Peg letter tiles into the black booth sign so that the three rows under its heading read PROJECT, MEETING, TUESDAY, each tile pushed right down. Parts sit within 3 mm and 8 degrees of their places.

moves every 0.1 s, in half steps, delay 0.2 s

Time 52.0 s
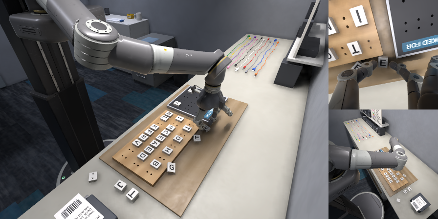C537 R543634402500600500580500561031t500472676i530623659m500527678r470625657e456536367

hold
hold
hold
hold
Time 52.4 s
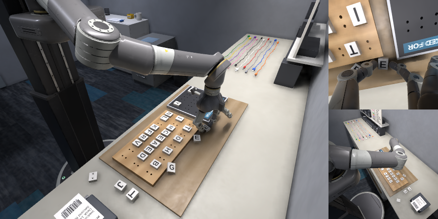C537 R543637402500600500580500560031t500472676i530623659m500527678r470625657e456535368

Rt500505500i500502498m500494500
hold
Rm500494500
Rt500501500m500497499
Rt500503499i500501499m500493497r500497502
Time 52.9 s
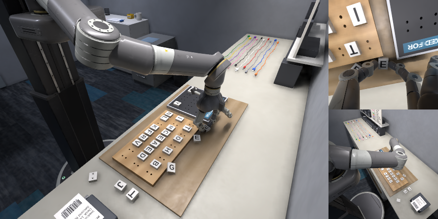C537 R543636402500600500580500560025t500475676i530622659m500523679r470625657e456535367

Rt500506498i500497503m500489496r500493506
R498496499i500493506r500493506
R498486499t500508498i500491507m500490497r500492506
R500474504498504499500i500492506r500492506
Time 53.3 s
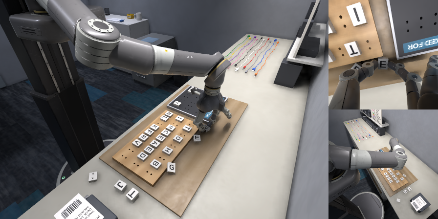C537 R543636402500600500580500560023t500475676i530620661m500522678r470620661e456535367

R502460516500514500500i500494504r500492506
R502454531500528500500i500495503r500492505
R503460546500552500500i500495503r500492505e521472506
R504474560499570502500i500494504r500492505e527480518
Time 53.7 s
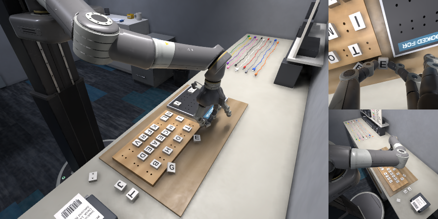C537 R543630404500600500584500554023t500475676i530610669m500522678r470611668e457532366

R505484562500578500500i500494504r500492504
R504488558502580501500
R504490558502580501500i500499500r500496502e530480523
R504492558500578500500r500496502e529484525
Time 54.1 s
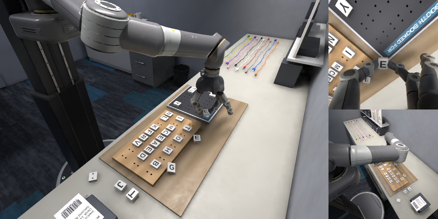C537 R544624417500600499600500503023t500476676i530603673m500522678r470600674e462526369

R504494560500578500500i500500499r500496502e527480524
R504496558502580501500i500497501r500497501e528480527
R503496557502580501500i500495502e527482528
R503500557500578500500i500494503e527482530
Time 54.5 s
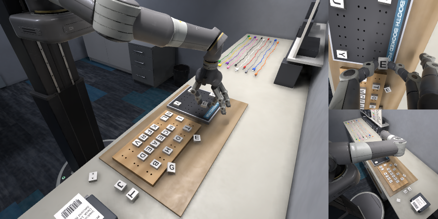C537 R545623430500600500584500445023t500476676i530602673m500522678r470596676e469521374

R504500558501578498500e529482534
R504502558501580498500e529484535
R504502560500580500500e527490539
R504504560500578500500e529490544
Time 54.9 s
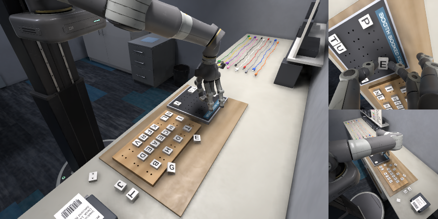C537 R546623442500600500537500407023t500476676i530596676m500522678r470595676e476517382

R504508560500578500500e529488546
R506510561501576498500e528492548
R506512561501572498500e525496549
R503518555500560500500e523502550
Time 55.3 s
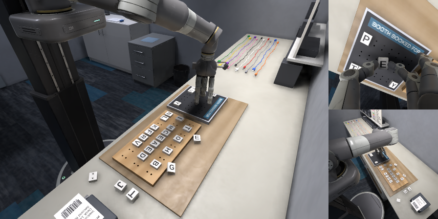C537 R547624456500600500477500403023t500476676i530595676m500522678r470595676e482514391

R502524542500536500500e516510541
R500524526500516500500e508514527
R500514511501506498500e503510510
hold
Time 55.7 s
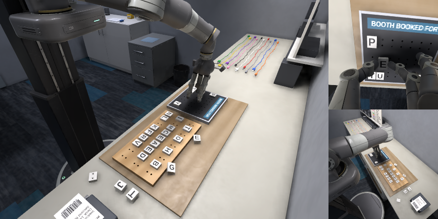C537 R548629467500600500443500418023t500476676i530595676m500522678r470595676e487515402

hold
hold
R500500500500500500500
R499504502
R498510504
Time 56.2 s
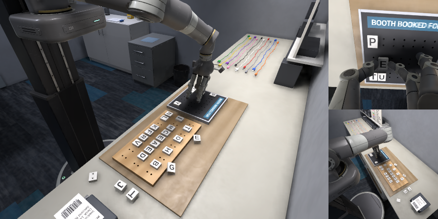C537 R548630467500600500442500419023t500476676i530595676m500522678r470595676e487516403

R498512504
R500510500
R501510498
R500510500
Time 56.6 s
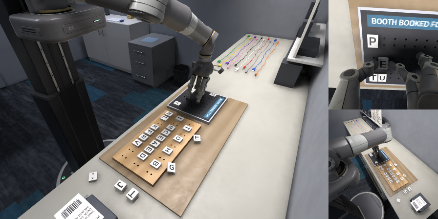C537 R547632468500600500442500419023t500476676i530595676m500522678r470595676e488517404

R498510499
R498508499
R500504500
hold
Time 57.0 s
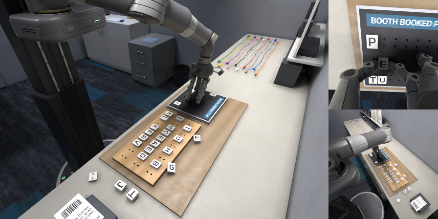C537 R547634468500600500442500419023t500476676i530595676m500522678r470595676e487518405

hold
R500502500499500502500t500504498m500494498
Rt500501500m500499500
Rt500499500m500501500
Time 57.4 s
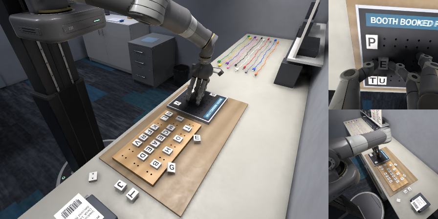C537 R548634468500600500442500419023t500476676i530595676m500522678r470595676e487519405

Rt500497500m500502500
Rt500496500m500503500
Rt500493500i500505497m500506500r500506497
Rt500493500i500517491m500506500r500516491
